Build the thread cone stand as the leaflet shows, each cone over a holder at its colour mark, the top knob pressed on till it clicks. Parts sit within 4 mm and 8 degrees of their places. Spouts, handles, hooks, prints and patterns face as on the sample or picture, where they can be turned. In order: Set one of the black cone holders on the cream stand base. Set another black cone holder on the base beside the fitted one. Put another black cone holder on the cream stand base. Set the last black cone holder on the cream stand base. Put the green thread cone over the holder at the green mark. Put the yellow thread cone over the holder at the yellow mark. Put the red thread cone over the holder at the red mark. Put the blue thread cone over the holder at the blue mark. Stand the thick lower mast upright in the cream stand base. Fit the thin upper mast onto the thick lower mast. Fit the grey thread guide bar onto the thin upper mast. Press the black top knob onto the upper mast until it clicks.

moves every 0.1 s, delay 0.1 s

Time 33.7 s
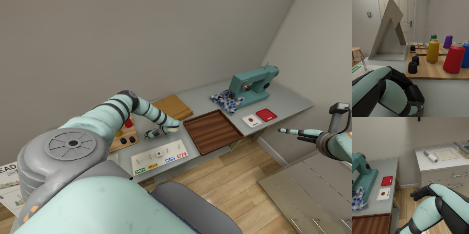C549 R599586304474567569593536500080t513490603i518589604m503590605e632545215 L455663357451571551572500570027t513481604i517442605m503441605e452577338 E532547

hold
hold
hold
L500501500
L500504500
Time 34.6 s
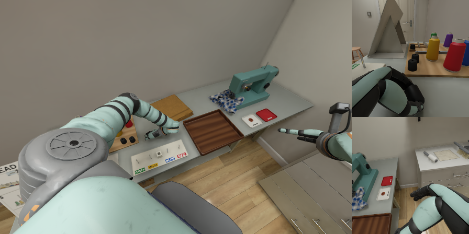C549 R599586304474567569593536500080t513490603i518589604m503590605e632545215 L455666357451571551572500570027t513481604i517442605m503441605e453580337 E532547

hold
Lt500486497i500510498m500505499
Lt500495499i500503499m500502499
Lt500501500i500499500m500499500
Lt500501500i500499500m500499500
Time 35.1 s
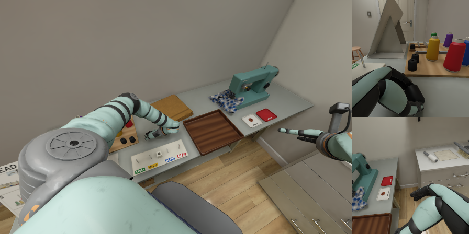C549 R599586304474567569593536500080t513490603i518589604m503590605e632545215 L455666357451571551572499570028t513482604i518441605m503441605e453580337 E532547

Lt500502500i500498500m500498500
Lt500502500i500498500m500498500
Lt500506500i500494500m500494500
Lt500510500i500489500m500489500
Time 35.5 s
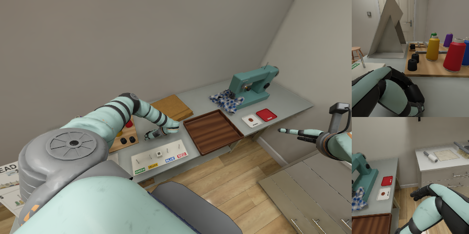C549 R599586304474567569593536500080t513490603i518589604m503590605e632545215 L455666357451571551572499570033t513484605i518438605m503438605e453580337 E532547

Li500490500
hold
hold
hold
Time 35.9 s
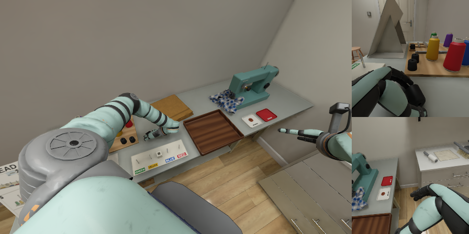C549 R599586304474567569593536500080t513490603i518589604m503590605e632545215 L455666357451571551572499570053t513494605i518428606m503428605e453580337 E532547

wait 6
L499495499495503500500
L499492500489507499500
L499489501483510499500
L499488501478513499500
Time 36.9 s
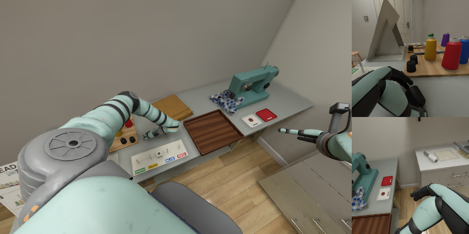C549 R599586304474567569593536500080t513490603i518589604m503590605e632545215 L455664357455577546576507564053t513494605i518428606m503428605e452576338 E532547

L499488502475514499500
L500488503474515499500
L500488504474515499500
L500490504475516499500
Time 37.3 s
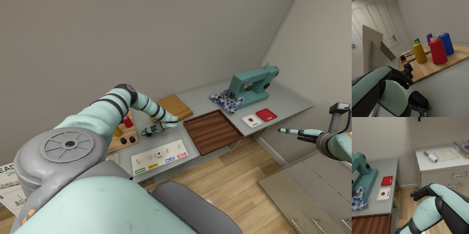C549 R599586304474567569593536500080t513490603i518589604m503590605e632545215 L455659358465592519589527536053t513494605i518428606m503428605e452569340 E532547

L500491504475516499500
L501492504475517498500
L501493505475517498500
L501495506475517498500
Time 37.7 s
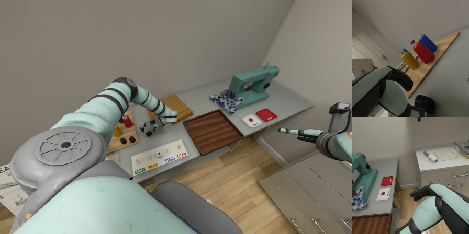C549 R599586304474567569593536500080t513490603i518589604m503590605e632545215 L456656359468594491595532500053t513494605i518428606m503428605e454564342 E532547

L503497506476518497500
L503499505476519497500
L502500506477519498500
L502502504477519498500
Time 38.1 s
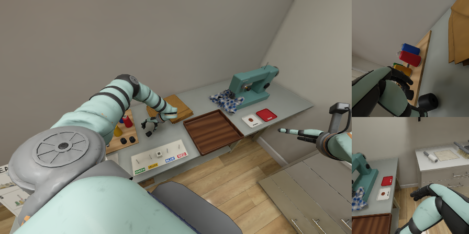C549 R599586304474567569593536500080t513490603i518589604m503590605e632545215 L457656361466589469592523468053t513494605i518428606m503428605e457563342 E532547

L502504502478519497500
L501504502480518497500
L500503500484514498500
L499502499489510499500
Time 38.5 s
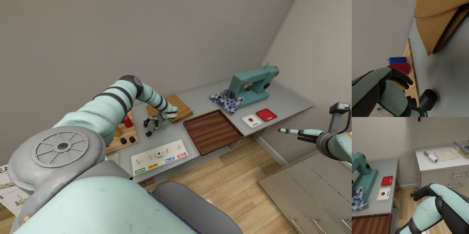C549 R599586304474567569593536500080t513490603i518589604m503590605e632545215 L457658362458577452579505439053t513494605i518428606m503428605e460564341 E532547

L499501499495505499500
hold
L500498499500500500500
hold
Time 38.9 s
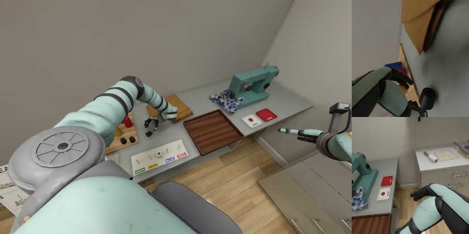C549 R599586304474567569593536500080t513490603i518589604m503590605e632545215 L457658362456574449575500434053t513494605i518428606m503428605e460564341 E532547

hold
hold
L498503498t500496500i500504500m500504500
L497508496t500494500i500503500m500502500
L496513495t500497500i500501500
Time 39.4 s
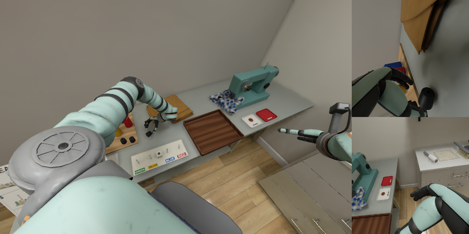C549 R599586304474567569593536500080t513490603i518589604m503590605e632545215 L457660362456574449575500434048t513491605i518430606m503430605e460566341 E532547

L496515495t500497500i500501500m500501500
L496514495t500491499i500506499m500504499
L497510496t500498500i500501500m500501500
L498504497t500501500i500501500m500501500
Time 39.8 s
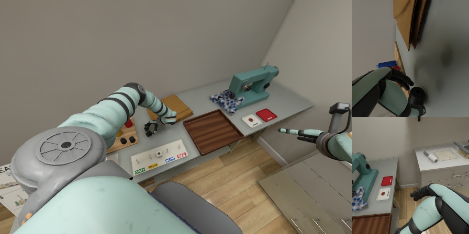C549 R599586304474567569593536500080t513490603i518589604m503590605e632545215 L455667360456574449575500434040t513485604i518433605m503432605e460571340 E532547

hold
Lt500503500
hold
Lt500497500i500503500m500502500
Lt500495500i500505500m500505500
Li500505500
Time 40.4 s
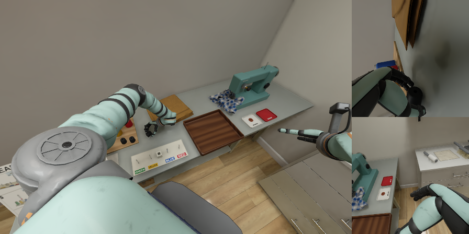C549 R599586304474567569593536500080t513490603i518589604m503590605e632545215 L455667360456574449575500434040t513487604i518435605m503434605e460571340 E532547

Lt500496500i500505500m500505500
Lt500496500i500505500m500504500
Lt500496500i500505500m500504500
Lt500496500i500505500m500504500
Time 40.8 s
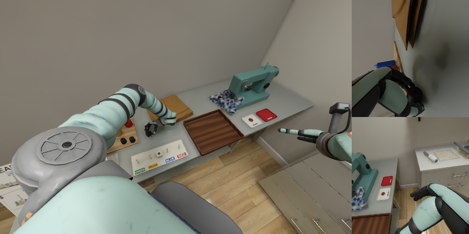C549 R599586304474567569593536500080t513490603i518589604m503590605e632545215 L455667360456574449575500434029t513482604i517441605m503439605e460571340 E532547

Lt500496500i500505500m500504500
Lt500496500i500505500m500504500
Lt500501500i500501500m500502500
Lt500493498i500505498
Lt501485496i500509497m500503499
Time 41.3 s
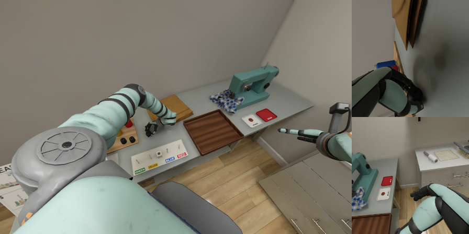C549 R599586304474567569593536500080t513490603i518589604m503590605e632545215 L455667360456574449575500434025t513481605i518444606m503442605e460571340 E532547

Lt502479494i500512496m500505498
hold
Li499512497m501506498
Li499513496
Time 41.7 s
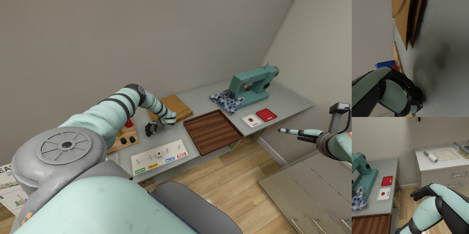C549 R599586304474567569593536500080t513490603i518589604m503590605e632545215 L455667360456574449575500434022t513479604i518445605m503443605e460571340 E532547

hold
L500497499501500500500
L500491499503498500500
L501483499506495500500
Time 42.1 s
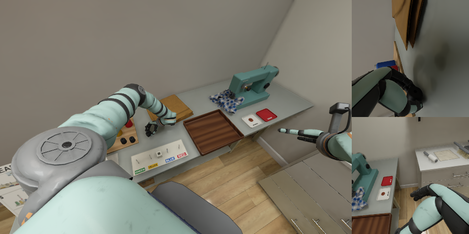C549 R599586304474567569593536500080t513490603i518589604m503590605e632545215 L455666360456575451576501435022t513479604i518445605m504443605e460570340 E532547

L505479497512491502500e495486503
L510478494518487503500
L514479493521485503500
L517481491522484503500
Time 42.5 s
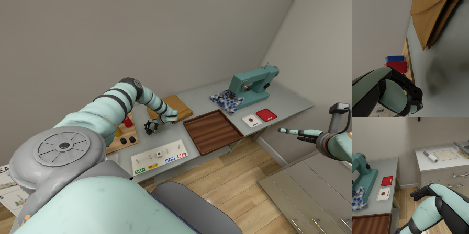C549 R599586304474567569593536500080t513490603i518589604m503590605e632545215 L460657358462585463586518452022t513479604i518445605m504443605e459564342 E532547

L518483489523483503500
L519483488524483504500
L520484487524484504500
L522484486524485503500
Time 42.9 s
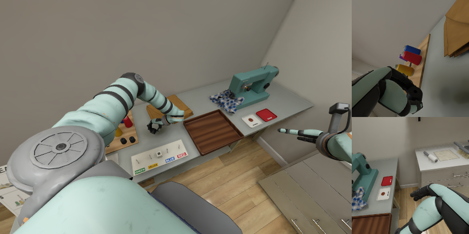C549 R599586304474567569593536500080t513490603i518589604m503590605e632545215 L467651355464592483592533480022t513479604i518445605m504443605e463561342 E532547

L523484484524485502500
L525484482524486502500
L527485480525487501500
L529485478526487500500
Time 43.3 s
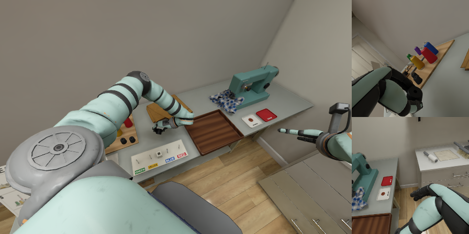C549 R599586304474567569593536500080t513490603i518589604m503590605e632545215 L480644348462591514592536517022t513479604i518445605m504443605e470560341 E532547

L530487476526488500500
L532489475526489499500
L532492474527489498500
L531497474527490497500
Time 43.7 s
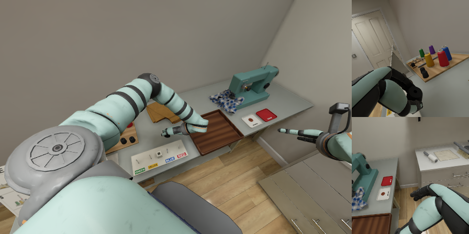C549 R599586304474567569593536500080t513490603i518589604m503590605e632545215 L494639338458580542587521545022t513479604i518445605m504443605e481563338 E532547

L528507476525491497500t503481495i499512496e533514483
L524515479523491497500e532518481
L514518487517494498500
L505518495510497499500
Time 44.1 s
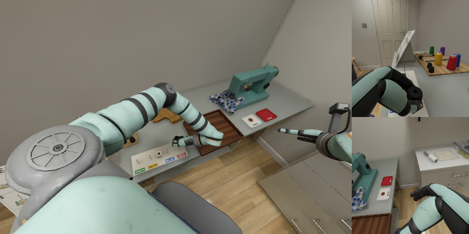C549 R599586304474567569593536500080t513490603i518589604m503590605e631545215 L503643331454565560581502559022t513479604i517445605m504443605e493570331 E532547

L500510499505498499500
hold
hold
hold
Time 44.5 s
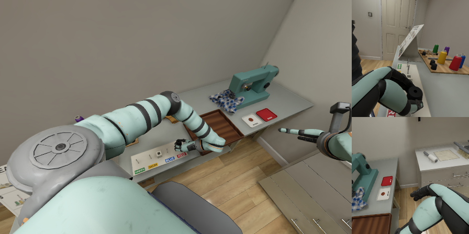C549 R599586304474567569593536500080t513490603i518589604m503590605e632545215 L504647330453561564580498561022t514479605i517445605m504443605e494573329 E532547

hold
hold
L499500500
L499501499
L499502499
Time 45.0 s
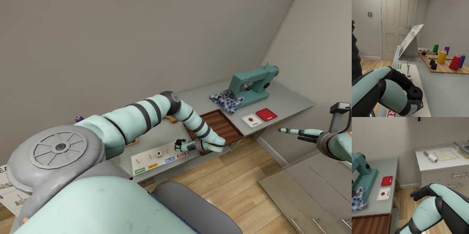C549 R599586304474567569593536500080t513490603i518589604m503590605e631545215 L504647330453562564580498560022t514479605i517445605m504443605e494573329 E532547

L498502499
L498502500
L499503500
L499503499
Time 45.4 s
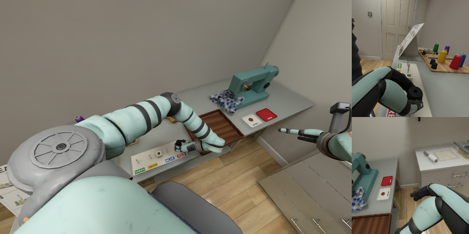C549 R599586304474567569593536500080t513490603i518589604m503590605e631545215 L504649330453562564580498561022t514479605i517445605m504443605e494574328 E532547

L499503499
hold
hold
hold
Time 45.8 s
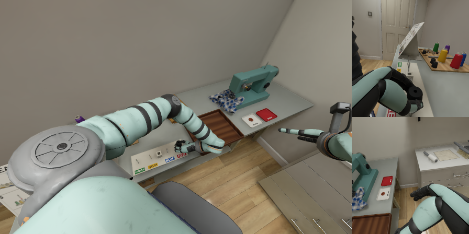C549 R599586304474567569593536500080t513490603i518589604m503590605e631545215 L504650330453562563580498560022t514479605i517445605m504443605e494575328 E532547

L499506500
L499514500
L499517500499501501500
L498517500
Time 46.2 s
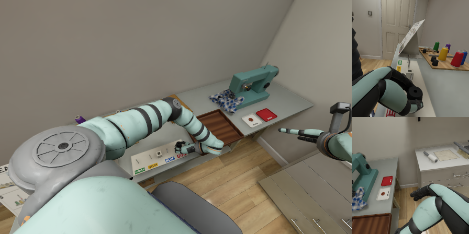C549 R599586304474567569593536500080t513490603i518589604m503590605e631545215 L504657330453562563580499560022t514479605i517445605m504443605e495579325 E532547

L499516500499500500500
L499514500
L498508500500500500500
hold
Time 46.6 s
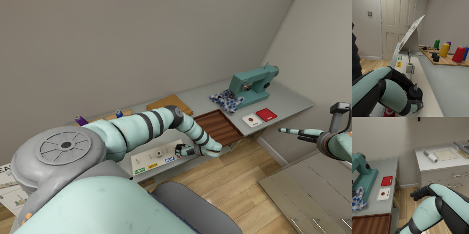C549 R599586304474567569593536500080t513490603i518589604m503590605e631545215 L504662330452562563580500560022t514479605i517445605m504443605e496584322 E532547

L499499500
hold
Lt501486496i500509497m499505498
Lt500495499i500503499m500502499
L499498500t500501500i500499500m500499500
L499497500t500501500i500499500
L499495499t500502500i500498500m500498500
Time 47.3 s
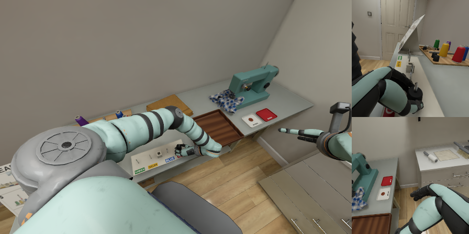C549 R599586304474567569593536500080t513490603i518589604m503590605e631545215 L504661330453562563580500560025t513480605i518443605m504442605e496584322 E532547

L500487497t500502500i500498500m500497500
L499477496t500505500i500494500m500494500
L490467496498496500500t500510500i500489500m500489500
L476463499496492499500t500514500i500484500m500485500
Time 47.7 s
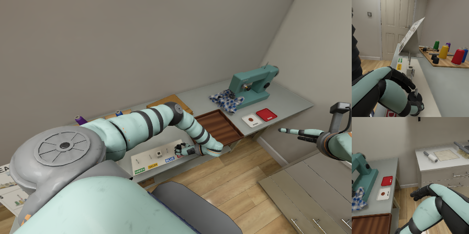C549 R599586304474567569593536500080t513490603i518589604m503590605e631545215 L504654329452562562580500561032t513483605i518439605m504437605e494576327 E532547

L460471505496490499500m500489500e457480529
L448482509497490499500
L442493510498491499500
L441502510500492499500
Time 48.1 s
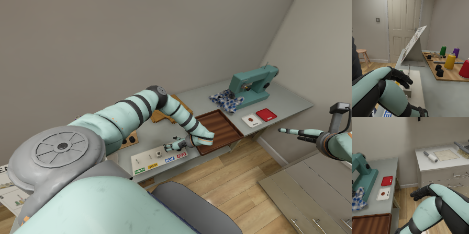C549 R599586304474567569593536500080t513490603i518589604m503590605e632545215 L486644331447566552571501571058t513496605i518425605m504425605e472569339 E532547

L442507511501494499500
L443510511500495499500
L443512511500496498500
L444512511499497498500e453499496
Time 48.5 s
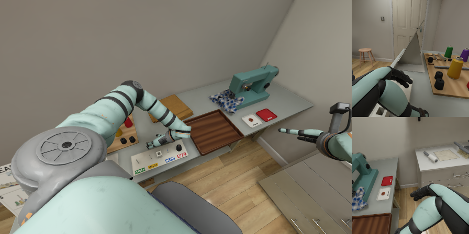C549 R599586304474567569593536500080t513490603i518589604m503590605e632545215 L457649337444568547564499577059t513496605i518425605m504425605e451568341 E532547

L447510511498498498500
L451508511498498498500
L462506508
L474504505
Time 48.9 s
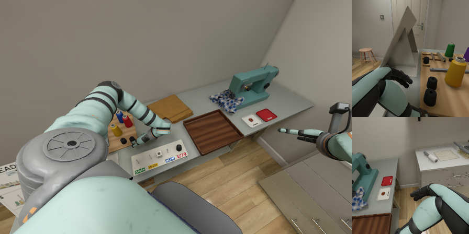C549 R599586304474567569593536500080t513490603i518589604m503590605e632545215 L438653341444571544561500579059t513496605i518425605m504425605e435567338 E532547

L487501503
hold
hold
hold
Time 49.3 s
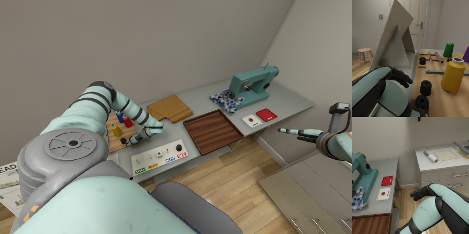C549 R599586304474567569593536500080t513490603i518589604m503590605e632545215 L433654343444571544562500579059t513496605i518425605m504425605e433566337 E532547

hold
L496508502t499498500i500503500m500503500
L492517506t499495500i500505500m500505500
L491518507m500505500
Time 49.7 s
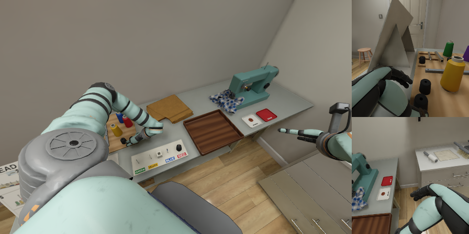C549 R599586304474567569593536500080t513490603i518589604m503590605e632545215 L431659345444570544561500579053t513494605i518428605m504428605e434569337 E532547

L492515505t500496500i500505500m500505500
L496508502t500496500i500505500m500505500
Lt500496500i500505500m500505500
Lt500496500i500505500m500505500
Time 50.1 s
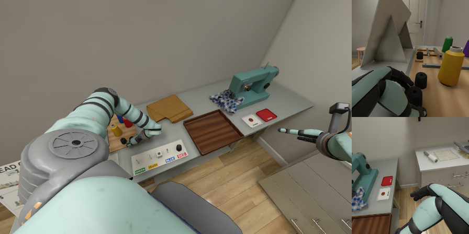C549 R599586304474567569593536500080t513490603i518589604m503590605e632545215 L430663346444571544562500579043t513489605i518434605m504434605e434573336 E532547

Lt500496500i500505500m500505500
Lt500496500i500505500m500505500
Lt500496500i500505500m500505500
Lt500496500i500505500m500505500
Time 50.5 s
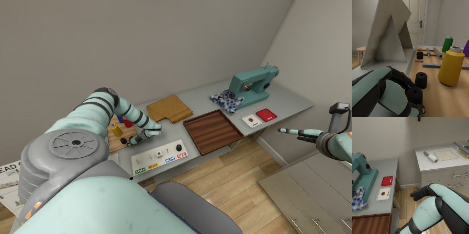C549 R599586304474567569593536500080t513490603i518589604m503590605e632545215 L430663346444571544562500579034t513486605i518439605m504439605e434572336 E532547

Lt500495500i500505500m500505500
Lt500495500i500505500m500505500
Lt500495500i500505500m500505500
Lt500499500i500505500m499500500
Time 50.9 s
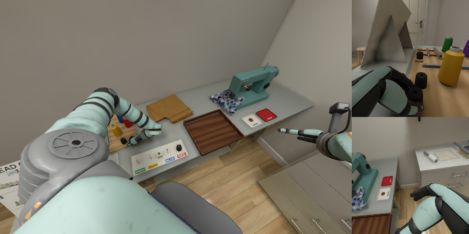C549 R599586304474567569593536500080t513490603i518589604m503590605e632545215 L430663346444571544562500579025t513482605i518444606m504444606e434572336 E532547

Lt500496499i500502499m500501499
Lt501488497i500506498m500503498
Lt502480495i500510497m500506498
L499499499t502479494i500512496m500507498
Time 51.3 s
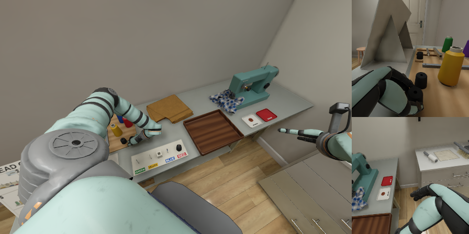C549 R599586304474567569593536500080t513490603i518589604m503590605e632545215 L430663346444571544562500579023t513480604i518445605m503444605e434572336 E532547

hold
Li499513496
Li499512496
hold
hold
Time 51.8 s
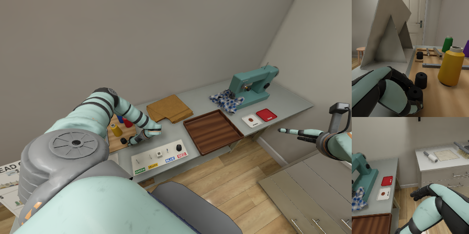C549 R599586304474567569593536500080t513490603i518589604m503590605e632545215 L430663346444571544562500579022t513480604i518445605m503444605e434572336 E532547

L503488499
L508477497
L521471492
L535469487
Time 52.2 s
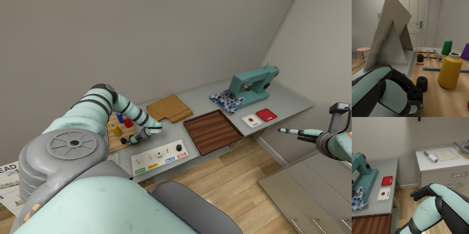C549 R599586304474567569593536500080t513490603i518589604m503590605e632545215 L435655344445571544562499579022t513480604i518445605m503444605e434567337 E532547

L545471483500501500500
L551474480
L553478479
L554482478
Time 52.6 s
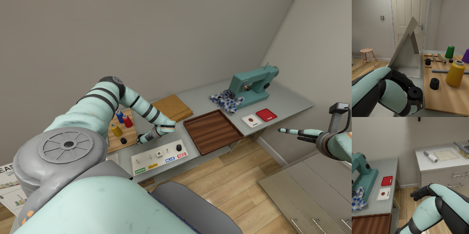C549 R599586304474567569593536500080t513490603i518589604m503590605e632545215 L459643335445571545563499578022t513480604i518445605m503444605e446564341 E532547

L554486477
L554491477e543512498
L551499479499499500500
L545507481
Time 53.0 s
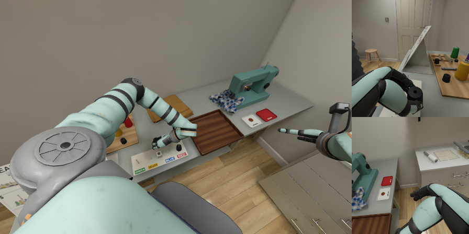C549 R599586304474567569593536500080t513490603i518589604m503590605e632545215 L481641326444571544562500578022t513480604i518445605m503444605e465568340 E532547

L529514488500499499500
L513518494
L503512498
hold
